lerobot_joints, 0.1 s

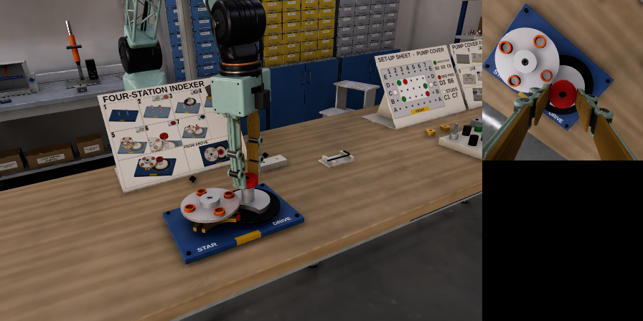R joints -7 40 101 0 39 -26, 809 95 119, 0 0 -100, -55 84 0, 53. Torso joints 100. Camera 1469 -189 494, -84 34 -43, 41 91 -6
{"j1.pos": -6.9, "j2.pos": 40.3, "j3.pos": 100.8, "j4.pos": 0.1, "j5.pos": 39.1, "j6.pos": -26.3, "grip.pos": 30, "t1.pos": 100.2}

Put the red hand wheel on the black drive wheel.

{"j1.pos": -7.0, "j2.pos": 40.5, "j3.pos": 100.7, "j4.pos": -0.1, "j5.pos": 39.1, "j6.pos": -15.0, "grip.pos": 25, "t1.pos": 100.2}
